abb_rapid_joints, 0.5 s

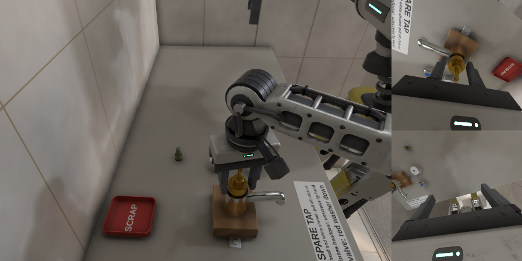R joints 118 12 -89 85 117 -99 75, 402 2 322, 0 0 -100, 0 -100 0, 110. L joints 70 72 -70 100 85 -92 -45, 419 386 107, -1 0 -100, 95 30 -1, 48. Torso joints 435. Base. Camera 463 725 526, 9 -76 -64, -99 -12 0
T_ROB_R: MoveAbsJ [118.2,12.5,-89.4,84.9,117.1,-98.7,74.7], vmax, fine, tool0;
T_ROB_R: g_MoveTo 110.0;
T_ROB_L: MoveAbsJ [70.2,72.2,-70.3,100.3,84.6,-92.0,-45.3], vmax, fine, tool0;
T_ROB_L: g_MoveTo 47.8;
Set_torso [435.1];
Set_base [0.0,0.0,0.0];

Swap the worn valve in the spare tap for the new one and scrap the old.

T_ROB_L: MoveAbsJ [67.8,71.9,-67.2,100.3,83.9,-93.0,15.2], vmax, fine, tool0;
